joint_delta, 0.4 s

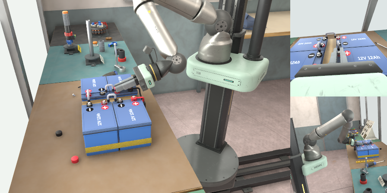R joints 54 61 58 136 -150 94 -42, 537 -153 890, 72 -62 -32, -66 -75 0, 8. Torso joints 486. Camera 1133 392 1312, -70 -51 -50, -58 81 -1

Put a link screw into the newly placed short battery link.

R498499497500501500498515
